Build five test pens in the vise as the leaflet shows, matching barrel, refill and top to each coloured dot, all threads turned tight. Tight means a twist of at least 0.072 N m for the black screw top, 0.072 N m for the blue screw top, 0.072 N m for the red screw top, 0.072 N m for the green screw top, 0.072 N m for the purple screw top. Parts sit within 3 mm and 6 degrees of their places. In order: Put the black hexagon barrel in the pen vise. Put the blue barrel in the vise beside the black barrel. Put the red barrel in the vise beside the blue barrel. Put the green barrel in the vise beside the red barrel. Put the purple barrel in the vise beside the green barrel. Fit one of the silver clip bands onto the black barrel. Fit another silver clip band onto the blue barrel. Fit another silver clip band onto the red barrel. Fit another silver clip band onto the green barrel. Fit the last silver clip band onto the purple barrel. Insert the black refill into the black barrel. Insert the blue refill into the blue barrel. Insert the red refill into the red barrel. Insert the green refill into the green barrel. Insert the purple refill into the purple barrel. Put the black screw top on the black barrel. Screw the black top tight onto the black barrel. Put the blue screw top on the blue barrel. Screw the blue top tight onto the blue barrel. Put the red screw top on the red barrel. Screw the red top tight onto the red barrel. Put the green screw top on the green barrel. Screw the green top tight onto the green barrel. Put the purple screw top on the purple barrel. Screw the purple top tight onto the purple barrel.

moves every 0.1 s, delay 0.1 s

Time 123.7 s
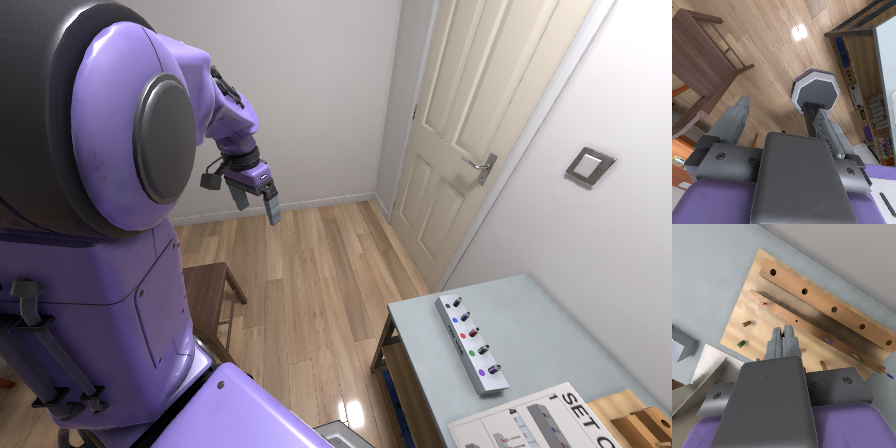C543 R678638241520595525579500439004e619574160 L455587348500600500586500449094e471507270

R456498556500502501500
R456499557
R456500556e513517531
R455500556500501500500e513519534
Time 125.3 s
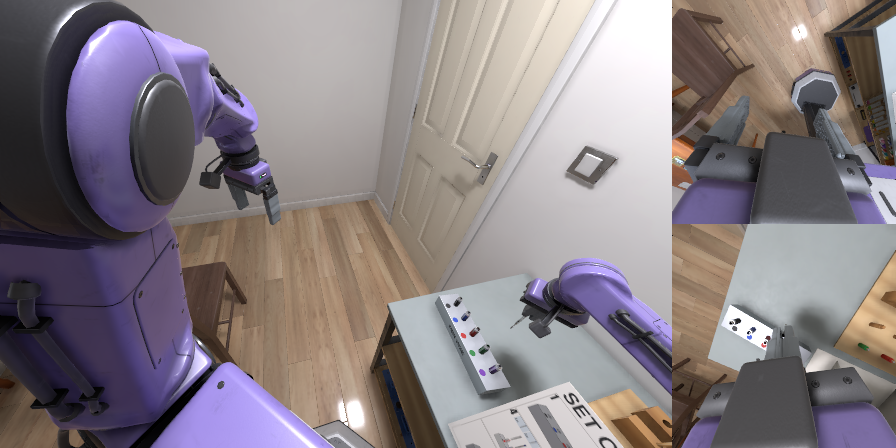C543 R619637315521595523574500433004e623593221 L455587348500600500586500449094e471507269

R455500555501501500500e471501560
R457501553e468500556
R465507543501501500500
R475511530
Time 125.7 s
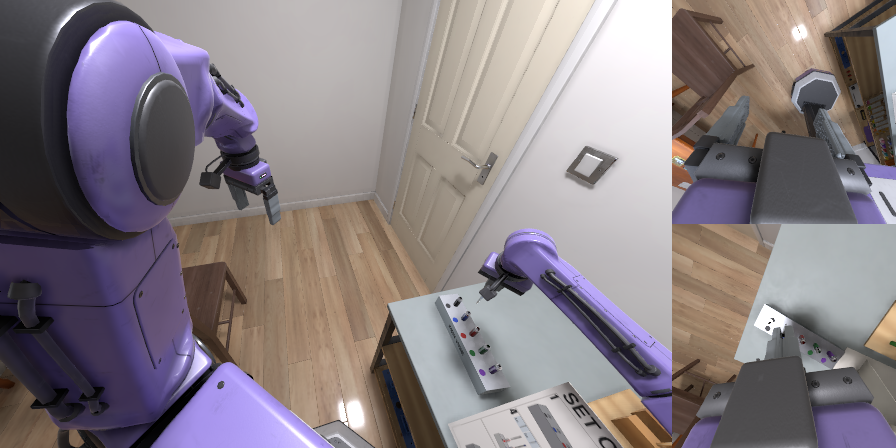C543 R604637333521595523573500432004e613593239 L455587348500600500586500449094e471507269

R488511515
R496506506
hold
hold
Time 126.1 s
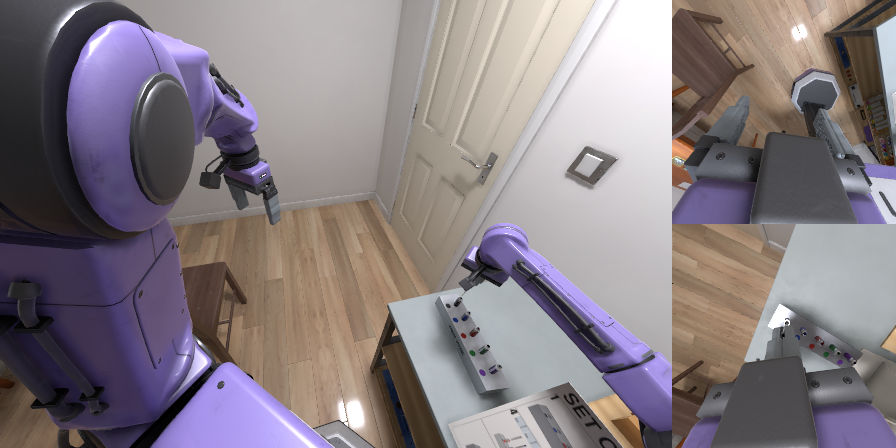C543 R601640337521595523573500432004e610594243 L455587348500600500586500449094e471507269

hold
hold
R500506500
R500512499
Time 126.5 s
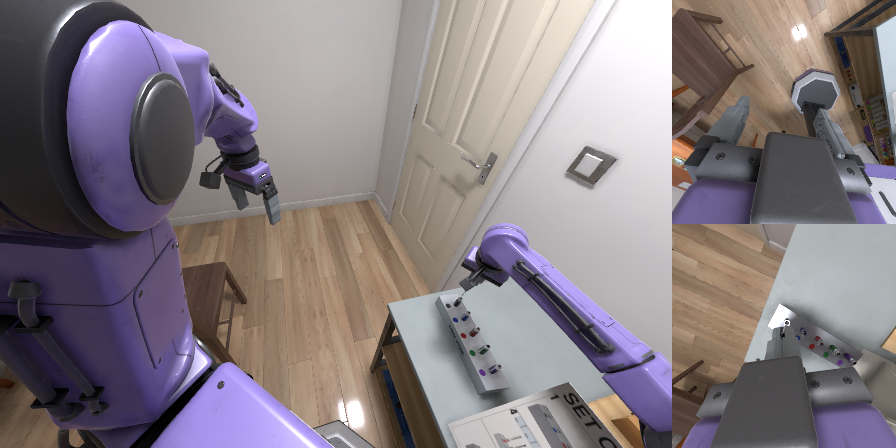C543 R601640337521595523573500432004e610594243 L455587348500600500586500449094e471507269

R500516499
R500515499
R500510500
R500505500
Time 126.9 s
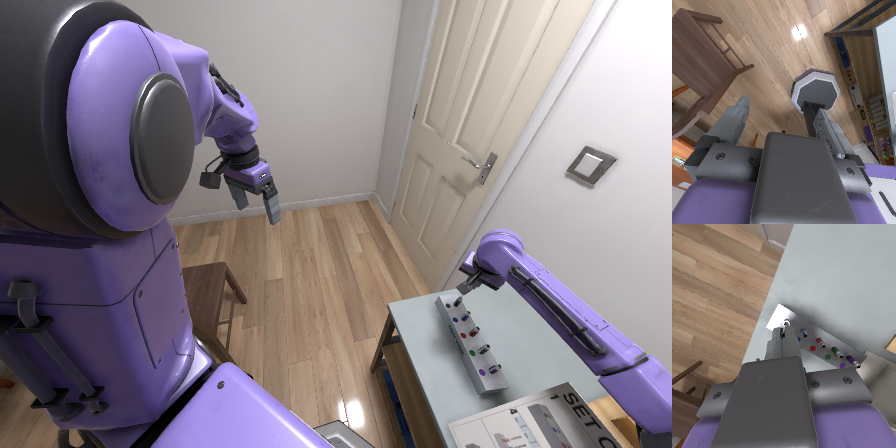C543 R601645337521595523573500432004e610595243 L455587348500600500586500449094e471507269

hold
hold
R500512500e497508500
R500525500e495514500
R500538500e493519500
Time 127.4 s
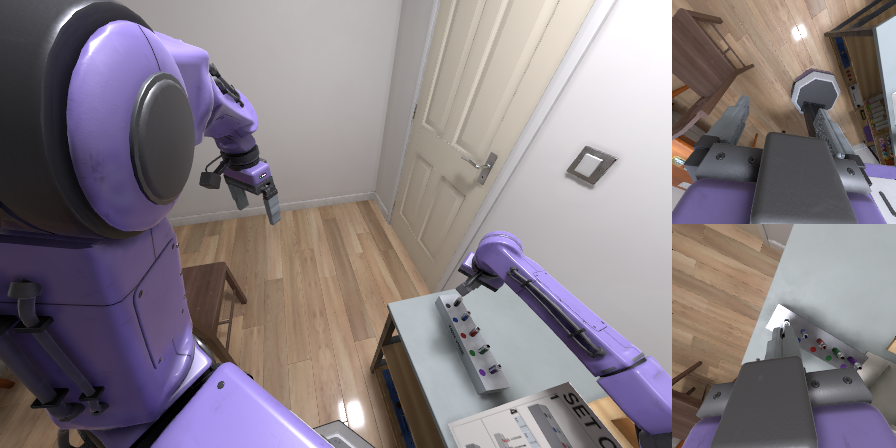C543 R601647337521595523573500432004e609597243 L455587348500600500586500449094e471507270

R500542500
R500541500
R500535499
R500522499
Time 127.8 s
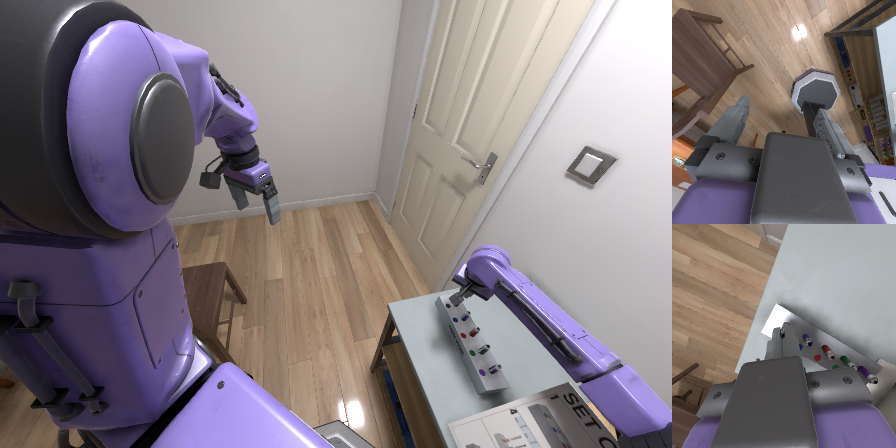C543 R601661337521595523573500432004e607602243 L455587348500600500586500449094e471507269

hold
hold
hold
hold
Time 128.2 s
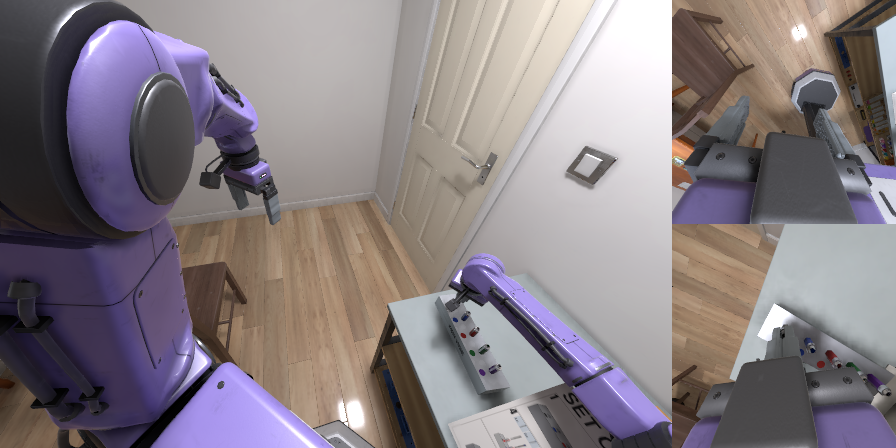C543 R601664337522595524573500432004e607603243 L455587348500600500586500449094e471507270

R500502500499501500519
hold
hold
hold
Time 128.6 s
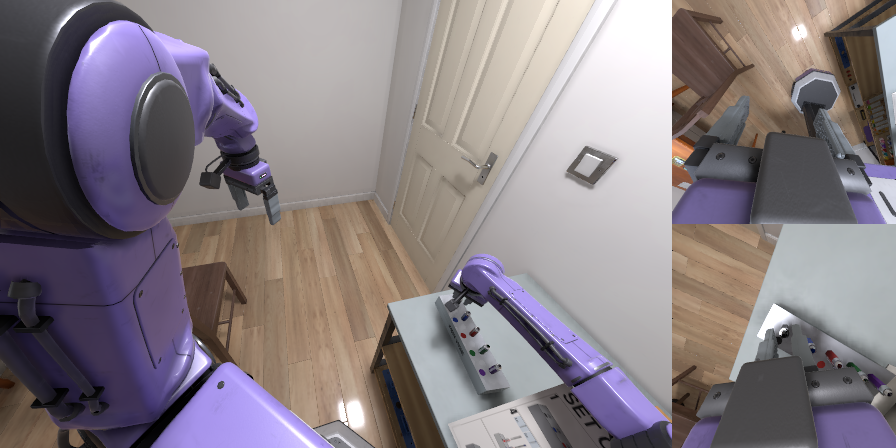C543 R601665337522595523572500431023e607603243 L455587348500600500586500449094e471507269

R500497500
R500485500
R500471500e505492499
R500453500e508485499
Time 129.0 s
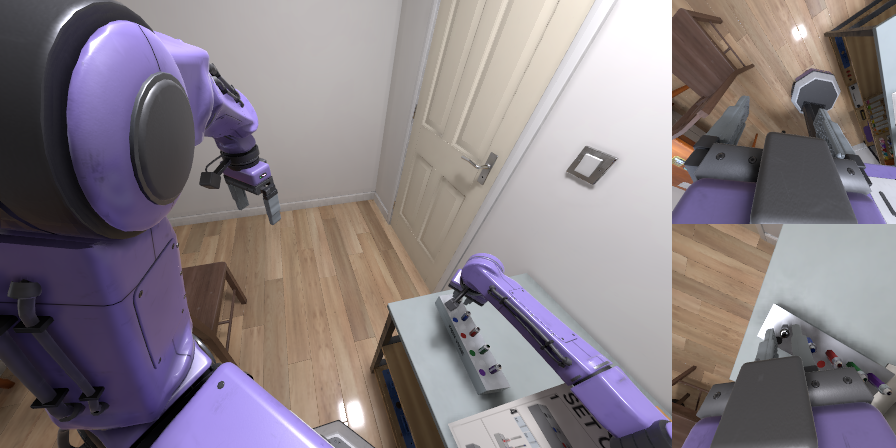C543 R601663337522595523573500431023e607601243 L455587348500600500586500449094e471507269

R500441500e508480500
R500432500e508474502
R500430500e506471504
R500430500e505469505
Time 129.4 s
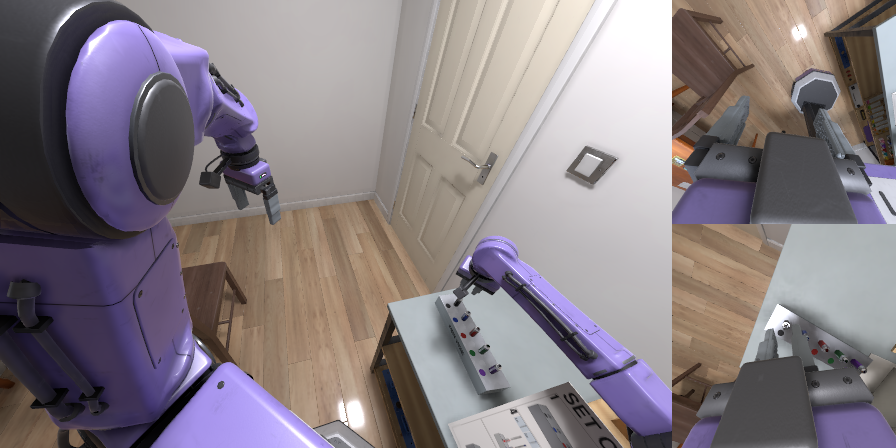C543 R601644337522595523573500431023e610594243 L455587348500600500586500449094e471507269

R502432497e505469503
R509441485500501500500e512473493
R517454470500503500500e520480479
R527477455499505500500e528492461
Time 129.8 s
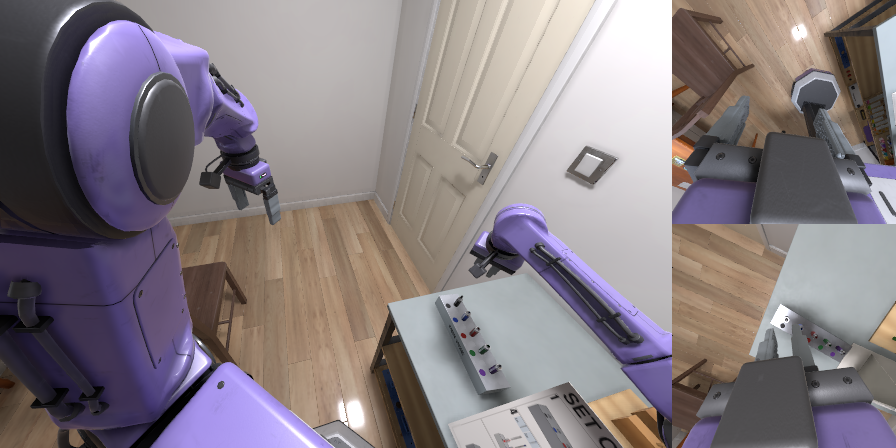C543 R602622334522595523572500431023e614585241 L455587348500600500586500449094e471507269

R532496446499506501500e530500451
R535510441499506501500e529505444
R535515440499506500500e526506439
R535517439499506500500e521505439
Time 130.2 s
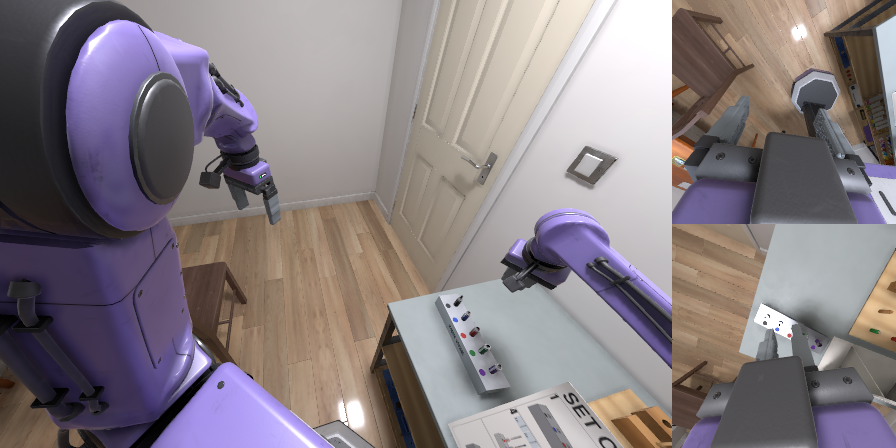C543 R612620317523595522568501427023e623586224 L455587348500600500586500449094e471507270

R534516440499506500500e517503436
R535516439499506501500e512501436
R535516439499506501500
R535516439499506500500
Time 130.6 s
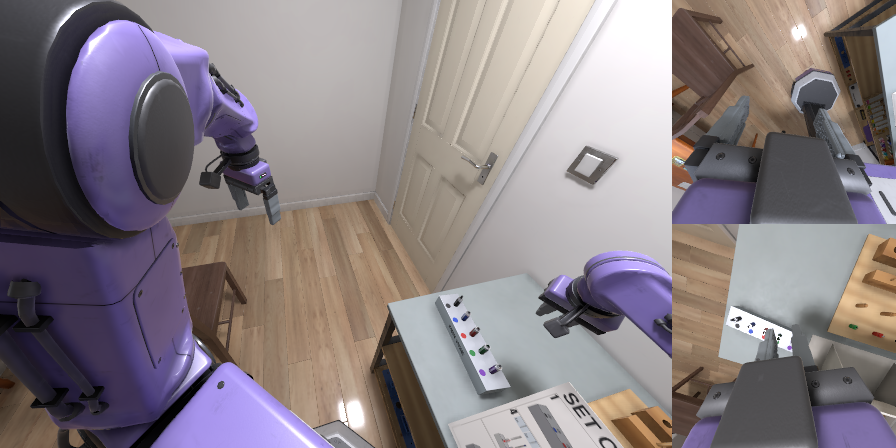C543 R624625298525595521563501422023e628586202 L455587348500600500586500449094e471507269

R535516439499507500500
R534516440499507500500
R534516440499507501500
R534516440499506500500
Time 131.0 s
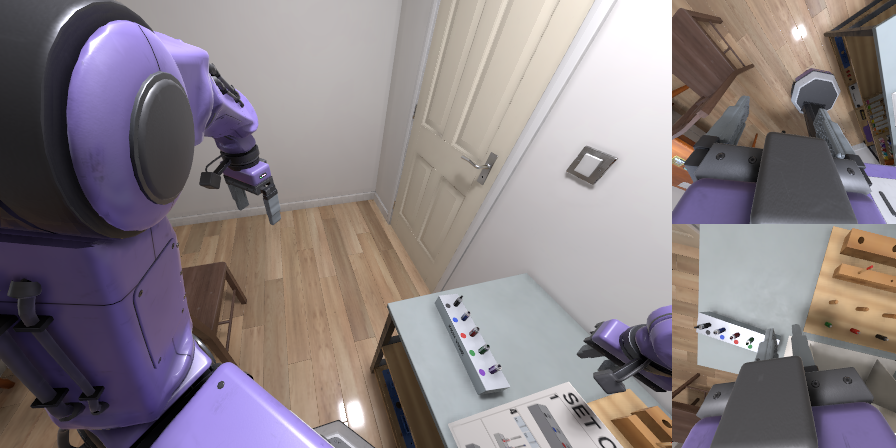C543 R635630277526595518557500418023e627582181 L455587348500600500586500449094e471507270

R535515440499506500500
R534515440500506500500
R534514440500506500500
R534515440500506500500
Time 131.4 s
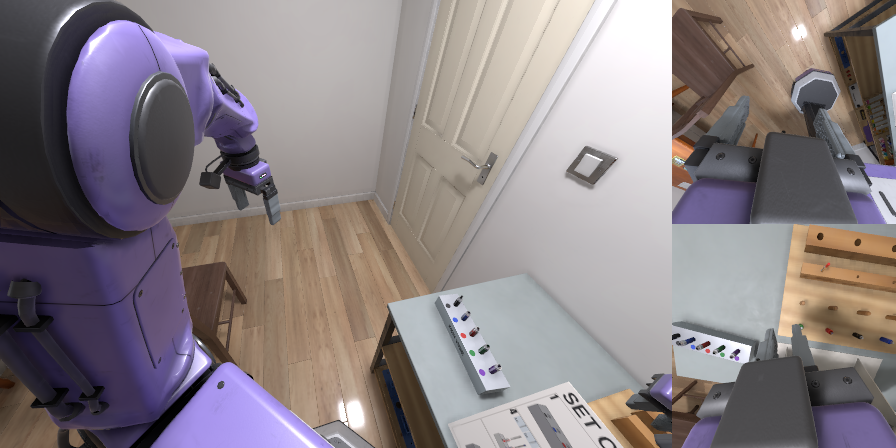C543 R647635258527595516551500414023e621576164 L455587348500600500586500449094e471507270

R534515440499506500500e476477464
R535515440499506500500
R535515440500506500500
R535514441500506500500
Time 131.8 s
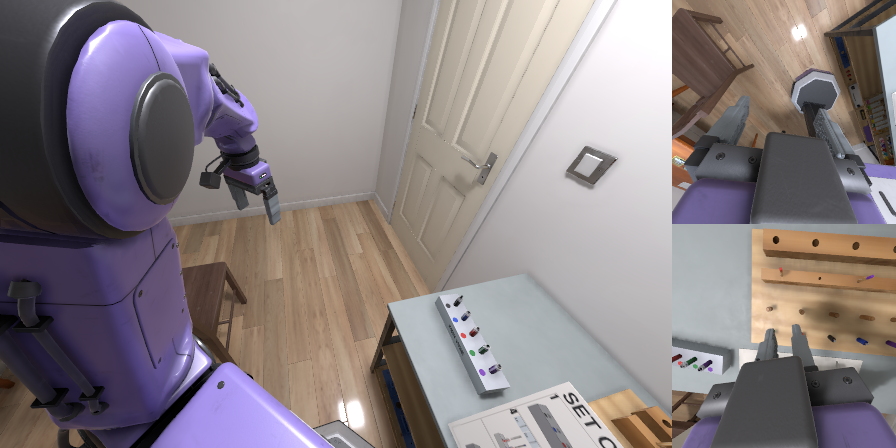C543 R658640238528595514545500411023e613568152 L455587348500600500586500449094e471507270

R534514441500506500500
R534514441500506500500
R534515440500506500500
R534515440500506500500
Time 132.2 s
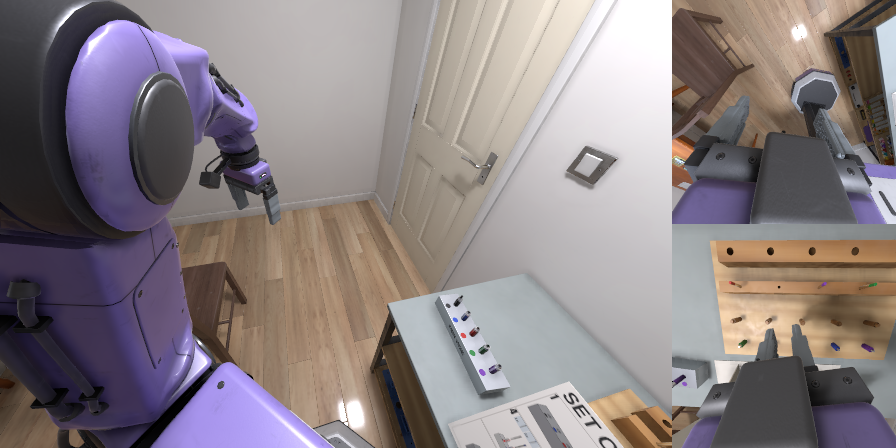C543 R670645218529595512539500408023e607565146 L455587348500600500586500449094e471507269

R534515440500506500500
R534515440500506500500
R534514440500506500500
R534514441500506500500
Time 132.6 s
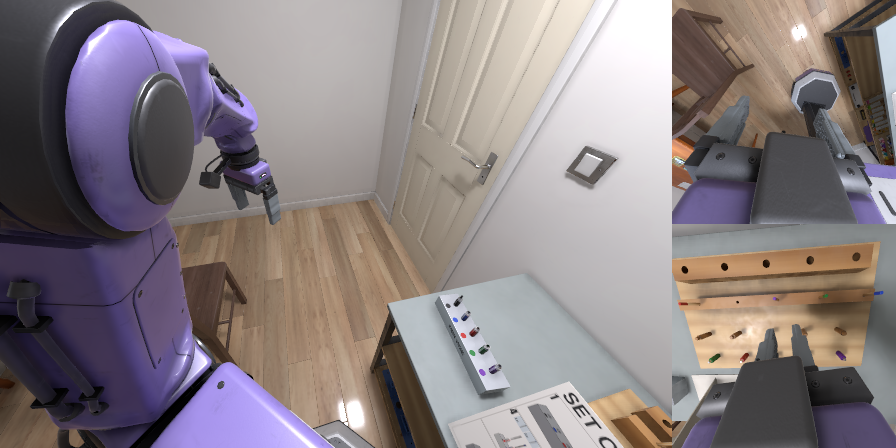C543 R682650198529595511533501405023e605565144 L455587348500600500586500449094e471507269

R534514441499506500500
R534515441499506499500
R533514443499506499500
R527512452500505499500
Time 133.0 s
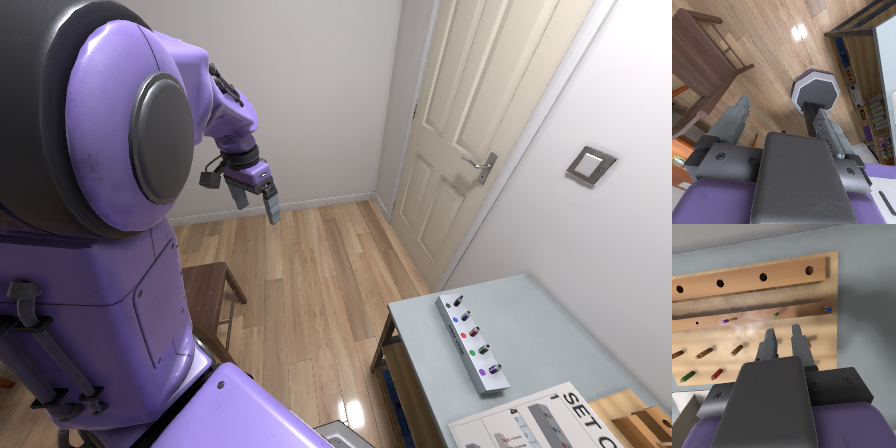C543 R693655178529595508526500403023e606569145 L455587348500600500586500449094e471507269

R521508464500504500500
R512505479
hold
R501500497
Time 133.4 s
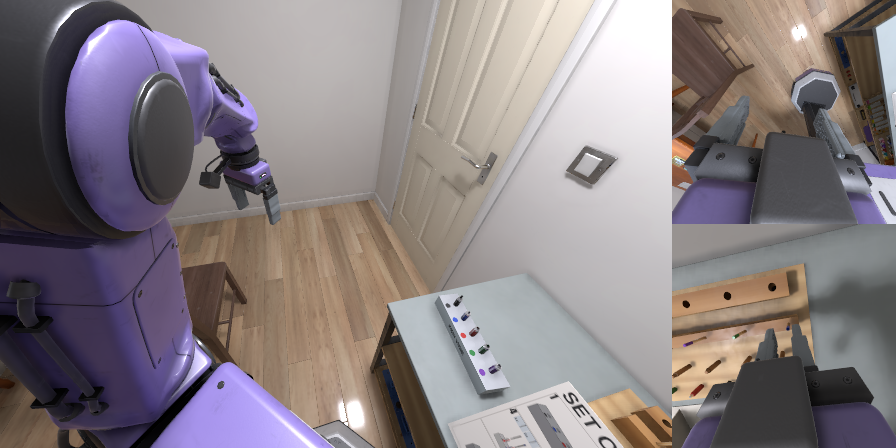C543 R700658166530595507522500402023e608571147 L455587348500600500586500449094e471507270

hold
hold
hold
R500507501
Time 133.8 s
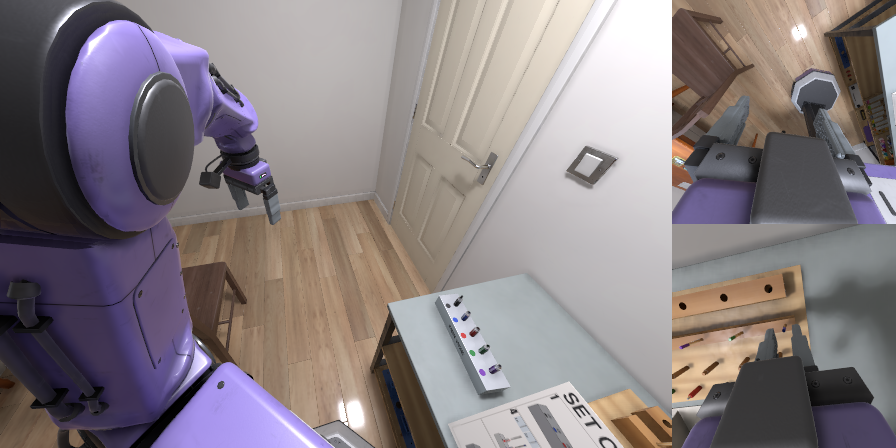C543 R700658166530595507522500402023e608571147 L455587348500600500586500449094e471507269

R500514501
R500518501
R501517500
R501511500
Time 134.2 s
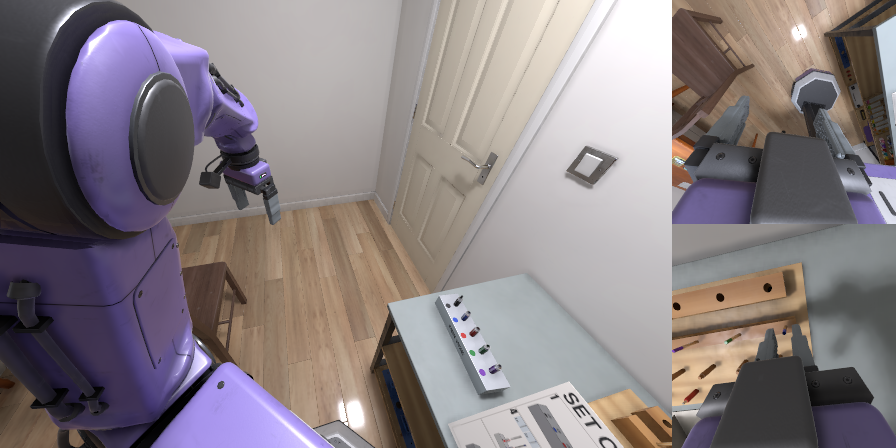C543 R700663166530595507522500402023e610573148 L455587348500600500586500449094e471507269

hold
hold
hold
R499499499500500499477
hold
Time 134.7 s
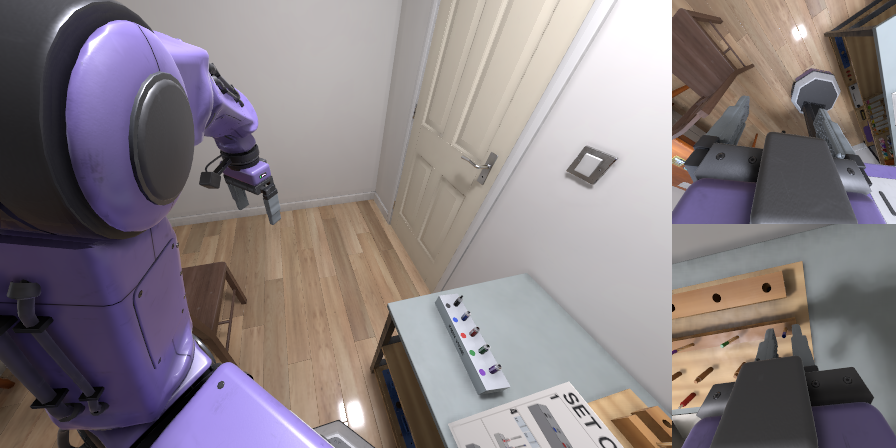C543 R700665166530595507522500402023e611573149 L455587348500600500586500449094e471507269

hold
R500500500
R500498500
R500488501
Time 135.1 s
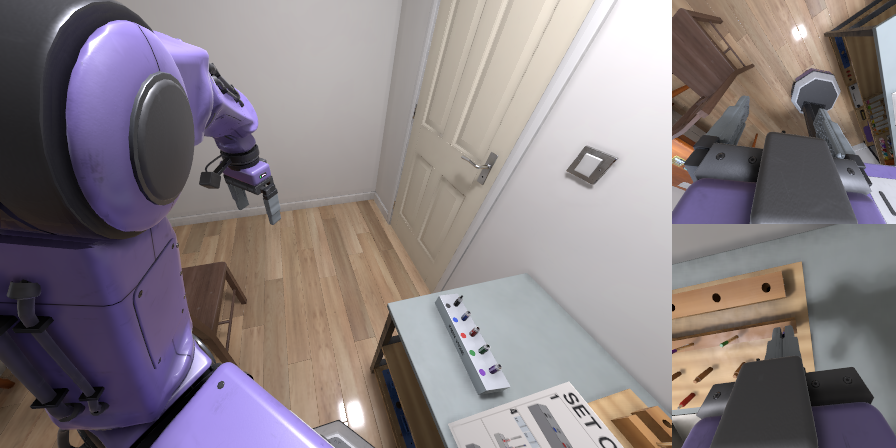C543 R700664166531595507522500402004e610573148 L455587348500600500586500449094e471507269

R500475501
R500462501
R499455500
R498452503
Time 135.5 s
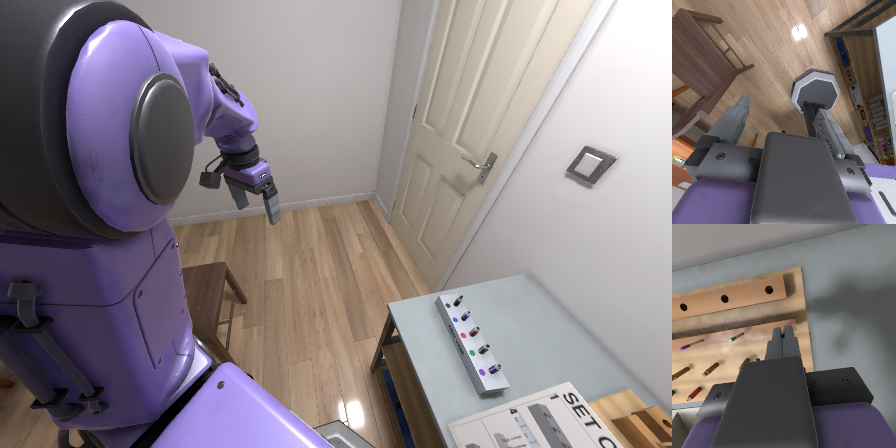C543 R700654166531595507522500402004e607570146 L455587348500600500586500449094e471507269

R495452507
R489456519500501501500
R481464531
R473476545
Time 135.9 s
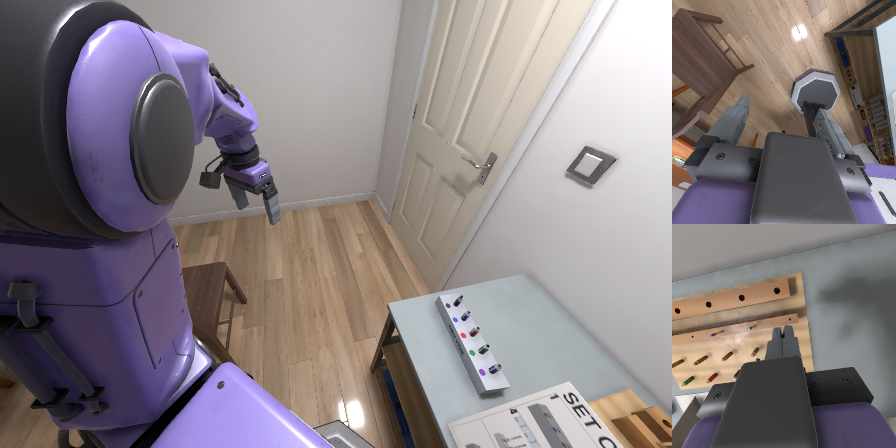C543 R697639171531595507521500402004e603566142 L455587348500600500586500449094e471507270

R468488553500501500500
R465496558
R464500559
R463501559500501501500
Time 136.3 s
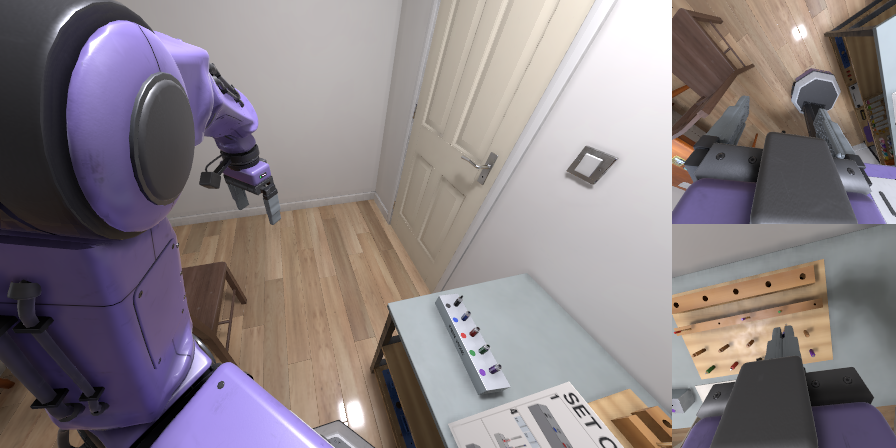C543 R686636189531595506520499402004e601562142 L455587348500600500586500449094e471507269

R463501559
R463501560
R464501560501501500500
R464500559
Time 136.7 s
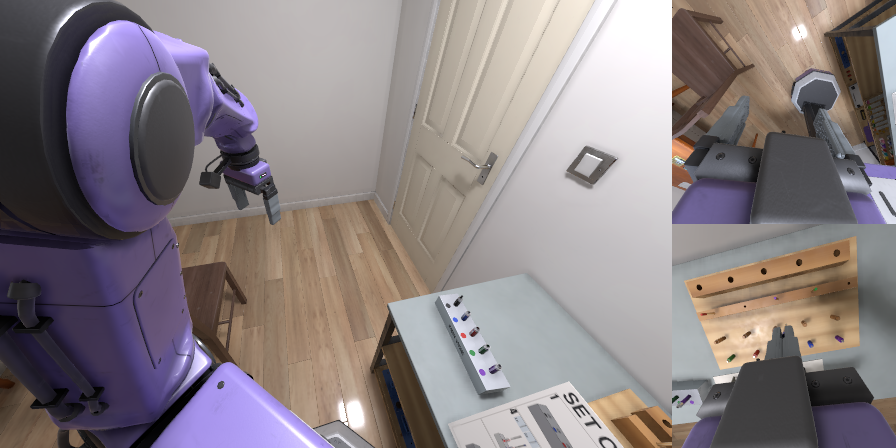C543 R674636209531595505519499402004e604561145 L455587348500600500586500449094e471507269

R464500559
R464500559500501500500e523511521
R464500559e526514526
R464501559500501500500
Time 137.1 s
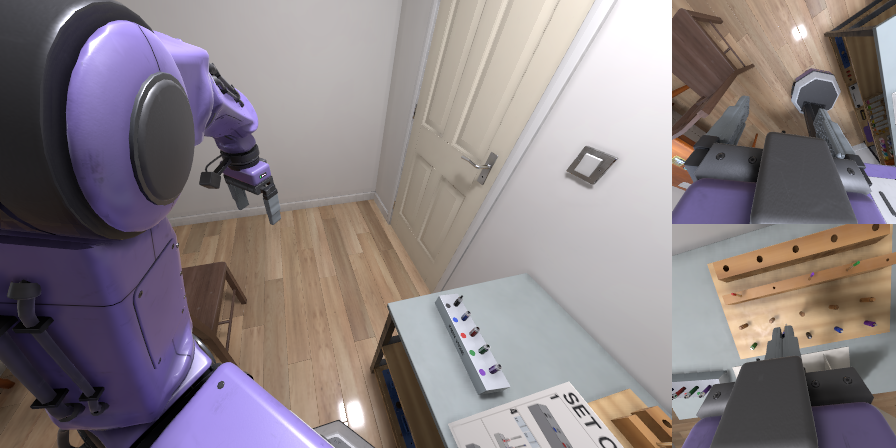C543 R662636228531595505518500402004e611565151 L455587348500600500586500449094e471507270

R464501559500501500500
R464501559
R464500559
R464500559501501500500
